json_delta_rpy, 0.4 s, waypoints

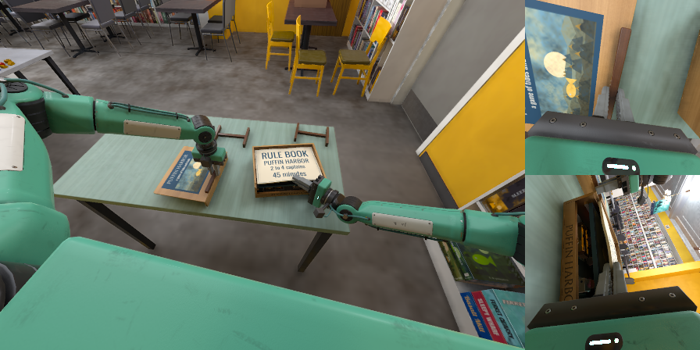R 576 -12 80, 47 88 -7, 10 3 99, 4. L 559 308 58, 0 0 -100, 3 -100 0, 13. Base. Camera 130 17 642, 61 14 -78, 22 -98 0

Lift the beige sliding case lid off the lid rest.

{"right": {"position": {"x": 0.8, "y": -2.9, "z": 0.0}, "grip": 0.00}, "left": {"position": {"x": -0.1, "y": 0.0, "z": 0.2}, "rotation": {"roll": 0.0, "pitch": -0.1, "yaw": 0.0}, "grip": 0.00}}
